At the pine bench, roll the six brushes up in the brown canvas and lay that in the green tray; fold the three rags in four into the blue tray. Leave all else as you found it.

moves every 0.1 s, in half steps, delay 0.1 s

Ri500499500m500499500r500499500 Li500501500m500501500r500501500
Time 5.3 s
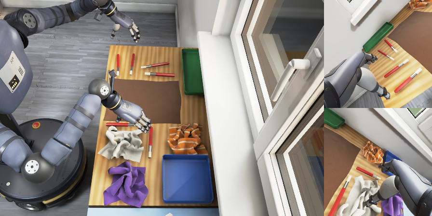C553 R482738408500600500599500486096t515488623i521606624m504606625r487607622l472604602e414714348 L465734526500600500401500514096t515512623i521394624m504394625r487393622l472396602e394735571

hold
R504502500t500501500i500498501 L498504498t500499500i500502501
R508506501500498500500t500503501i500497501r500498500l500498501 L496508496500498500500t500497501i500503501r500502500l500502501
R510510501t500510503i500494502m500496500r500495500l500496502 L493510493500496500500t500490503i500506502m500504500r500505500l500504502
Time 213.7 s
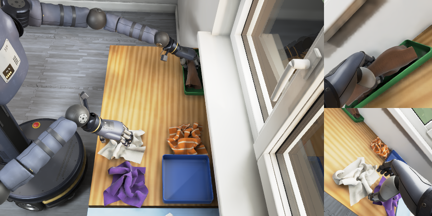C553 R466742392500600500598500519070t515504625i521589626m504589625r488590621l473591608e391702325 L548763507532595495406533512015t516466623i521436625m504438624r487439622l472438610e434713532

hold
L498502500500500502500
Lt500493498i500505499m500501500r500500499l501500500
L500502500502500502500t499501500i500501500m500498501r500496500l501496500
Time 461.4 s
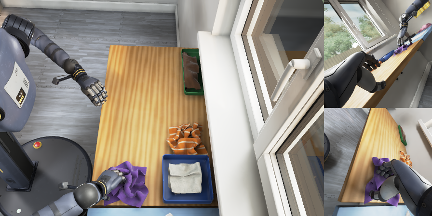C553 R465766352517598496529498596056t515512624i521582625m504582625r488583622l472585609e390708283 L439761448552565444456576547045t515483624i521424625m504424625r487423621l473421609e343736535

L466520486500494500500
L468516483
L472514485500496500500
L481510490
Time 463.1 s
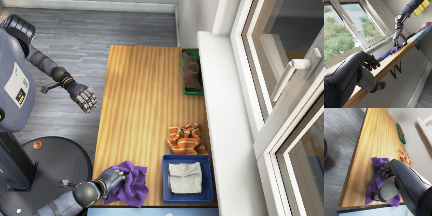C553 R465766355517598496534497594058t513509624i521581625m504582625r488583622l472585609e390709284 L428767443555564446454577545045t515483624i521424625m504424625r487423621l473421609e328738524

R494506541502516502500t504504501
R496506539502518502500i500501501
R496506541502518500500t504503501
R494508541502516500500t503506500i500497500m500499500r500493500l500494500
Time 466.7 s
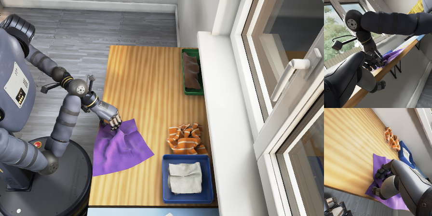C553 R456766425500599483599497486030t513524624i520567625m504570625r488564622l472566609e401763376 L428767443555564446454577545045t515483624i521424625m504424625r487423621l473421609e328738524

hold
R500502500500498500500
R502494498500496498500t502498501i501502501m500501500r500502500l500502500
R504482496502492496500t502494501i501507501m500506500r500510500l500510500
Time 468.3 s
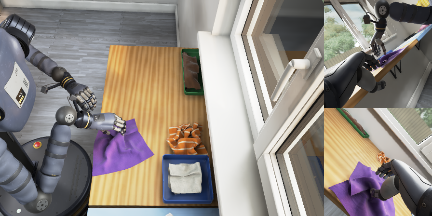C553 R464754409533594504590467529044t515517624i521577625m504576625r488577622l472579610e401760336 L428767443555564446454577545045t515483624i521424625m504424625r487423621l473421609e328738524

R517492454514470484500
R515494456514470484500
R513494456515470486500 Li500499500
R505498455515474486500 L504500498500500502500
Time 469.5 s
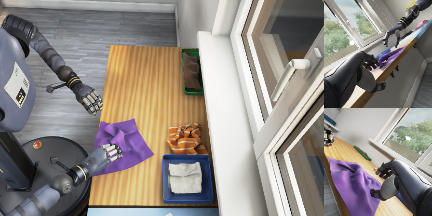C553 R461756381546575548552433553045t515517624i521577625m504576625r488577622l472579610e374724287 L436765439550569448452572550049t514485624i521421625m504421625r487421621l473419609e350738536

R466518466506494495500t500501500m500499500 L520504484l500499500
R462522466 L518504482t500501500
R460522468i500499500r500499500l501499500 L518504480i500499500m500499500
R459522470 L518506480
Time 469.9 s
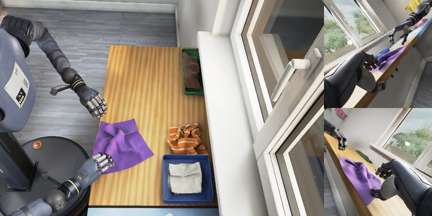C553 R454760373546571553547429553043t515518624i521576625m504576625r488577622l472579610e366717284 L440766435548571448452571551050t515486624i521421625m504421625r487420621l473418609e360740537

R461524472 L516508482
R471526477 L511510487
R482528484t500493501 L507512493
R491532491t499489502 L504516498
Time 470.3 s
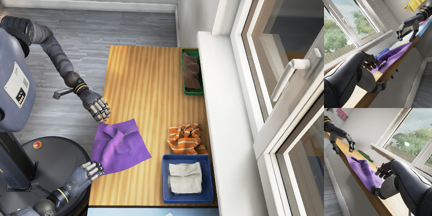C553 R446764368547570554546429553033t516527623i521575625m504575625r488576622l473578610e359712283 L444768431548571448452571551052t515486624i521420625m504420625r487420621l473418609e365743534

R500534496498500502500t498484503 L502516498
R504538498t498478504 L502516498
R506542499t499472505 L504516500
R508542501t499465505 L504514500
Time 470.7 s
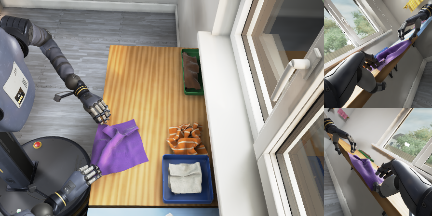C553 R444767366547570554546428553022t516538620i521575625m504575625r488576622l473578610e359713284 L444771430548570448452571551052t515486624i521420625m504420625r487420621l473418609e364745532

R511540505t499458506 L506512501
Rt500452506
Rt500474502 L506502501
R502504500t500508500
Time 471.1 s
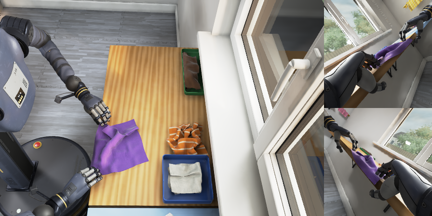C553 R444772367546571553547429553056t515505625i521576625m504577625r488576622l473578610e359717285 L444773430548570448452571551052t515486624i521419625m504419625r487420621l473418609e362747531

R498504498t500518500m500498500 L498500498m501501500
Rt500515500
Rt500508499m500497499
Rm500496499
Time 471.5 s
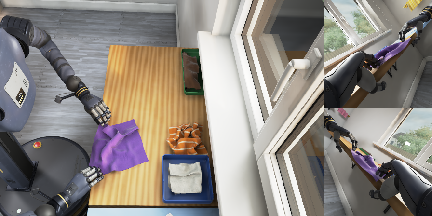C553 R445772367546571554546429553048t515515625i521577626m504578626r488576622l473578610e359717285 L444773430548570448452571551052t515486624i521419625m504420625r487420621l473418609e363746531

Rt500500499m500497499r500501500l500501500 Li500502500
R498500498t500499500 L500498498m499501500
R496492498 L499494494t500499500m499502500r500501500l500501500
R496488500 L497494492502500500500t500496500m500501500r500505500l500506500
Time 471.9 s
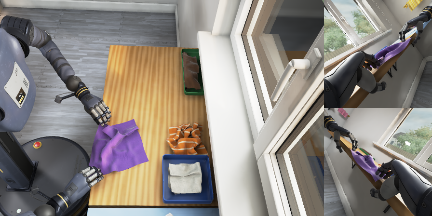C553 R444772366546571553547429553044t515517624i521576626m504576625r488577622l473579610e359716285 L444773430548571448452571551051t515486624i521421625m504420625r487420621l473418609e363746531

R496488502i500501500m500500501 L497498492t500499500m500501500r500502500l499503500
R494490505m500502501 L497502494t500496500i500503500m500502500r500505500l499505500
R495490507t500501500i500501500m500501500r500499500l500499500 L497504494t500500501i500501500m500501500r500501500l500501500
R497492506i500499500 L497502494t500499500i500502500m500502500r500503500l500503500
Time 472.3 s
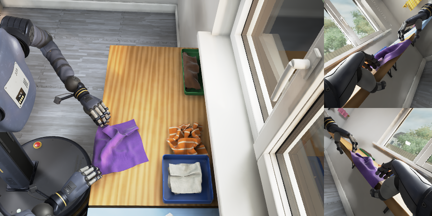C553 R443770367546571553547430554044t515517624i521576626m504576626r488577622l473579610e358714284 L444772428548571449452571552046t515483624i521422625m504422625r487424621l472423609e364747531

R496494504t500502500i500498500m500498500r500498500l500501500 L498500496t501487498i500507499m500504499r500503500l500503500
Rt500504500i500498500m500499500r500494500l500494500 L498498496t500495500i500505500m500505500r500504500l500503500
Rt500501500r500498500l500498500 L496496496t500496500i500504500m500505500r500504500l500504500
R500500502t500505500i500495500m500495500r500496500l500497499 L496496496t499499501i500504501m500505501r500504500l500504500
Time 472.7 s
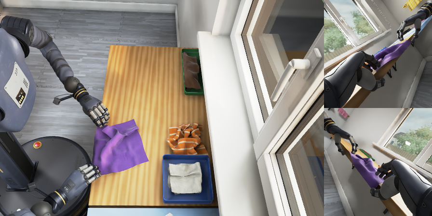C553 R443769368546571553547430553040t515520624i521574625m504575625r488573622l473576610e357714284 L443772427548571449452571552036t516476624i521426625m504425625r487428621l472426609e364747531

Rt500509498i500495499m500497499r500497500l500496499 L498496498t499497500i500504500m500505500r500504500l500505500
R500498500t500501500i500499500m500499500r500498500l500499500 L498496498t500496500i500505500m500506500r500504500l500504500
Rt500503500i500495500m500495500r500495500l500495500 L498496496t500496500i500506500m500506499r500505500l500504500
Rt500501501i500497501m500496501r500495500l500495500 L498496496t500496500i500505500m500506499r500505500l500504500
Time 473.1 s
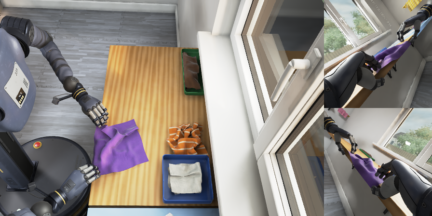C553 R443768368546571553547430553032t515524624i521571625m504572625r488570622l473573609e357714284 L442771427548571449452571552029t515474624i521430625m504430626r487433621l472431609e364747531

Rt500503500i500495500m500494500r500494500 L496496498t500496500i500505500m500506500r500505500l500505500
Rt500504500i500494500m500495500r500496500l500495500 L496496498t500496500i500506500m500505500r500504500l500505500
Rt500504500i500494500m500495500r500496500l500495500 L498496496t500496500i500506500m500505500r500504500l500505500
Rt500504500i500494500m500495500r500496500l500495500 L500496496t500496500i500506500m500506500r500505500l500504500
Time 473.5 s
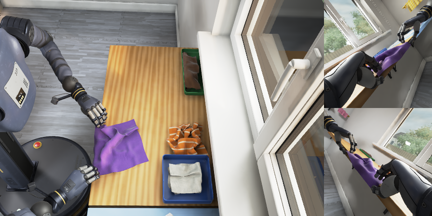C553 R443768368546571553547430553022t515527624i521564626m504565625r488563622l472566609e357714284 L442770426548571449452571552018t515469624i521437626m504436626r487439621l472437609e365747531

Rt500505500i500494500m500495500r500495500l500495500 L500496496t500496500i500507500m500506500r500505500l500505500
Ri500495500m500495500r500495500l500495500 L500496498t500496500i500507499m500506499r500505500l500505500
Rt500504500m500495500l500497500 L500496498t500496500i500507499m500507499r500505500l500505500
Rt500504500 Lt500495500i500507499m501507499r500505500l500505500
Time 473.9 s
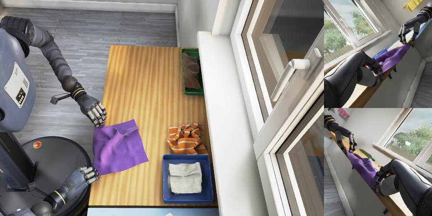C553 R443768368546571553547430553011t515533624i521557626m504559625r488558622l472560609e357714284 L442769425548571449452571552006t515464624i521444626m503442626r487445621l472443609e365747531

Ri500498500m500499500l500499500 Lt500495500r500505500l500505500
Rt501512496i499491497m500496498r500493500l500493500 Lt500495500i500506500m500506500r500505500l500506500
Rt502525490i499484494m500492497l500492500 Lt500493500i500506499m500507499r501504500
Rt504534482i499479490m501489495r500494499 Lt500492499m500502499
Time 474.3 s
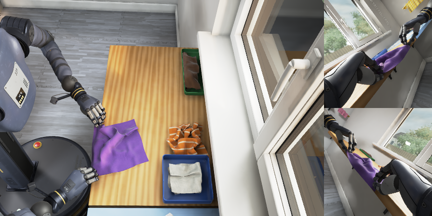C553 R443768368546571553547430553000t516541623i520552624m504555625r487553622l472555609e357714284 L442768425549571448452571552000t515462625i522448626m504446627r487451622l472450610e366747531

Rt504528484i499482491 L502504500
Ri498480490m501490495r500498500l500499500 Lt501482493i498511496m501509496r500501500
Rt505525485l500499500 Lt501484494i498510496m501509497r500501499
Rr500498500 Lt500489496i498508497m500507498
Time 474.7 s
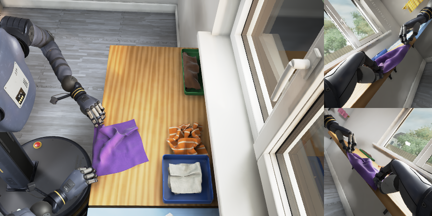C553 R443768368546571553547430553000t515547620i522552625m504554625r488549622l472551609e357714284 L442768425549571449452571552000t515460626i522449626m504446627r488453622l472451609e366747531

hold
Rt504520489i497483492m500491496r501495498l500499500 Lt501487495
Rt503516493i497485494m500492497r501496498 L502506502500500502500t502485495i499508497m501507497
R500498500t503513495i498488495m500494498r501498498l500501500 Lt502484495
R498496498t502503500i499495498m501499499r500503499l500504500 Lt502483494i499509497
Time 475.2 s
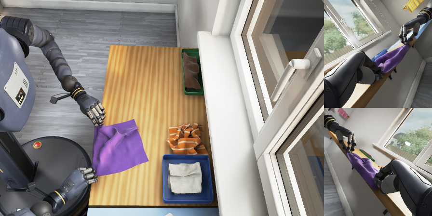C553 R443768368546571553547429553000t514547621i521552625m504553625r488547621l472550609e357714284 L442768425548571448452571552000t514461625i521450625m503447627r488453621l472451609e366747531

R496490496t501492503i500505500m500505500r500508500l500509500 Lt503482493
R495484494i500503500m500504501r499509502l501506500 Lt503481493i499510496m501508496
R493482495t500488502i500507500m500508501r500509501l500508500 Lt503480493i499511496
R494482497t500495501i500502500m500502501r500505501l500503500 Lt503479492i499512495
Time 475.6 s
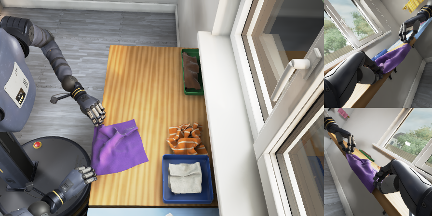C553 R441765367546571553547430554001t515540624i521555625m504556625r488554621l472557609e357711283 L442768425548571448452571552000t514460625i520449626m504447627r488453621l472451609e366746531

R496486498t500492500i500507500m500507500r500509500l500508500 L502502502t503478492i500513495m501509496
R498490500t500498500i500502500m500501500r500503500l500503500 L504500502t504477491
R498492502t500493500i500507500m500507500r500507500l500507500 L506494503t504477490i499514494m500509495e519490512
R498492504t500498500i500502500m500502500r500501500l500501500 L511488507500500502500t503476490i497514494m500509495r500501500e526484517
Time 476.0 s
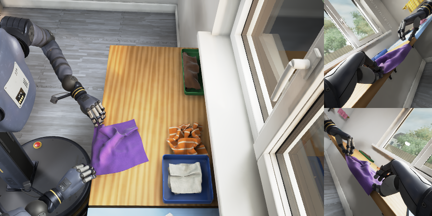C553 R440763367546571553547430554014t515533624i521561625m504561625r488562622l472564609e356708283 L442767425548571448452571552000t515458625i523450626m505448626r488453621l472451609e367746532

R498492504t500493500i500507500m500507500r500507500l500507500 L518486514500502502500t503476489e526480519
R498492504t500498500i500501500m500501500r500502500l500502500 L524486519502504500500t502475489
R498494504500502500500t500493500i500506500m500506500r500507500l500507500 L523490522502504502500t501475488r500501499
R496494504t500499500i500501500m500501500r500501500l500501500 L521492524502504502500t502475488i492514494m501505498
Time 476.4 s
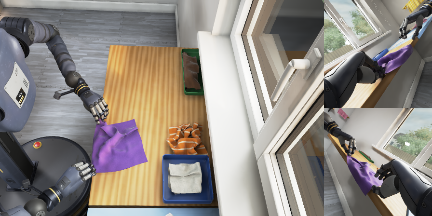C553 R440761368546571553547430553024t515527624i521566625m504566625r488567622l472569609e355708283 L445765429546572448452569554000t516456624i527451625m504453624r488454621l472451609e373742536

R496492504t500493500i500507500m500507500r500506500l500506500 L521492524502506502500t502474487
R498492504t500499500i500502500m500502500r500501500l500501500 L523492526502506502500t503473487i493515493m500506497
R499494506t500493500i500507500m500507500r500507500l500507500 L525494525502504502500t504472486i495517492
R499494506t500498500i500501500m500501500r500502500l500501500 L523494526502504504500t505472485i496519491
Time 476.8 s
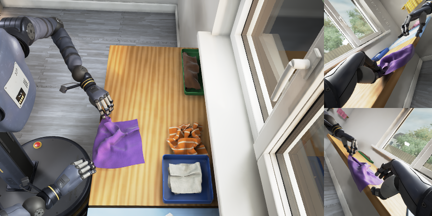C553 R440759369546571553547430553034t515523624i521571625m504571625r488572622l472574609e354708283 L450763434543574448453568557000t513455624i522449626m503451625r488455620l472451609e378735541

R498494504t500494500i500505500m500505500r500506500l501506500 L523494524502506504500t507471485i497521490m502509495
R498496502 L523494524504506502500t507471484
R498498500r500503500 L523494526504504502500t507470484i497521490r500501500
Rl500501500 L523492526502504502500t506469483i496521490
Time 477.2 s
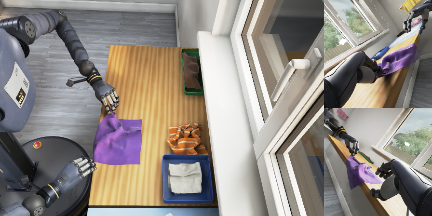C553 R439758369546571553547430553044t515517624i521576626m504576625r488577622l473580609e353708283 L455762440539576448454565560000t513454623i523449626m503450626r488455620l472451609e383727545

L518494520502504502500
L514496515t507468482i496522489m501510494r501501500
L507498507500502502500i496523489
L502500504t507467481
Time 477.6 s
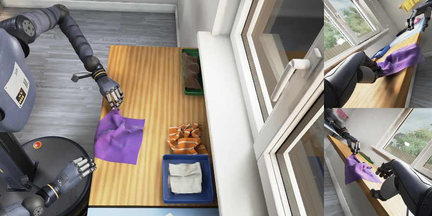C553 R439758369546571553547430553046t515516624i521577626m504577625r488578622l473580609e353708283 L459761444537577448454564562000t512454623i522449626m502451625r488456620l472451609e387721547

hold
Lt507465480i496524488m503511494
hold
hold
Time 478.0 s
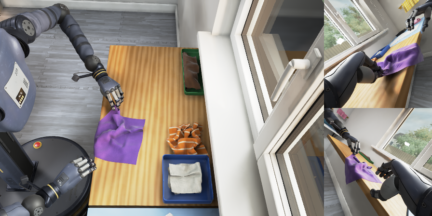C553 R439758369546571553547430553046t515516624i521577626m504577625r488578622l473580609e353708283 L459761444537577448454564562000t513454623i522449626m505449626r489457620l472451609e387720548

hold
Lt507465479
hold
hold
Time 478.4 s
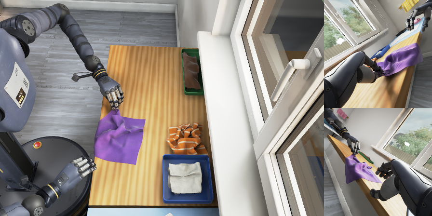C553 R439758369546571553547430553046t515516624i521577626m504577625r488578622l473580609e353708283 L459761444537577448454564562000t513454623i522449626m508447628r489457620l472451609e387720548

hold
hold
hold
hold
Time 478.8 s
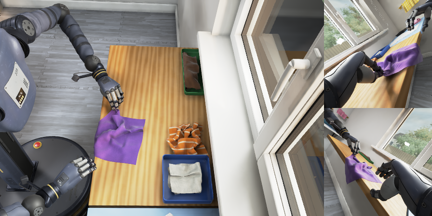C553 R439758369546571553547430553046t515516624i521577626m504577625r488578622l473580609e353708283 L459761444537577448454564562000t513454623i522449626m508447628r489457620l472451609e387720548

hold
L508500501502504500500
L516500502502506500500
L525500505502508500500
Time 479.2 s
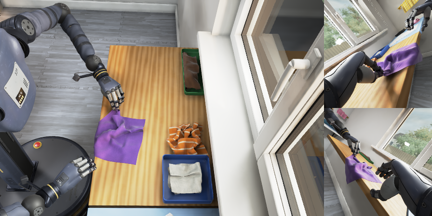C553 R439758369546571553547430553046t515516624i521577626m504577625r488578622l473580609e353708283 L460761444536577448456563564000t513454623i522449626m508447628r489457620l472451609e388720548

L531498507502512502500
L535496508502514502500
L535498508502514502500
L533500506502512502500
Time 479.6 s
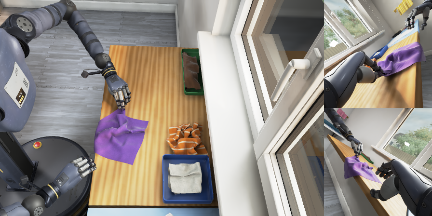C553 R439758369546571553547430553046t515516624i521577626m504577625r488578622l473580609e353708283 L467761445531578446461562568000t513454623i522449626m508447628r489457620l472451609e396714547

L533498508504512502500
L533498508504514502500
L535498506504514500500
L535498506504512500500
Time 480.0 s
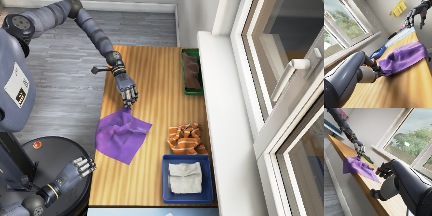C553 R439758369546571553547430553046t515516624i521577626m504577625r488578622l473580609e353708283 L474761447524580445468560573000t513454623i522449626m509447628r489457620l472451609e405710546

L533498506502512502500
L533498506502512502500
L533498506504512500500
L527500505502510500500
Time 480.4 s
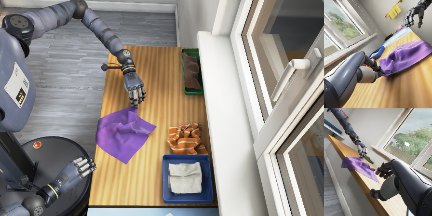C553 R439758369546571553547430553046t515516624i521577626m504577625r488578622l473580609e353708283 L481760448519581445474558577000t513454623i522449626m509447628r489457620l472451609e412708542

L519500504502508500500
L510498503
hold
hold
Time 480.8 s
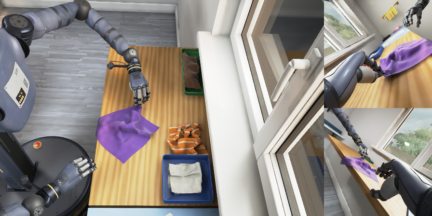C553 R439758369546571553547430553046t515516624i521577626m504577625r488578622l473580609e353708283 L485760449516582445478557579000t513454623i522449626m509447628r489457620l472451609e416707540

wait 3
L502498502
L507496507500502502500
L513494511
L517494512502502500500
L518492514502504500500
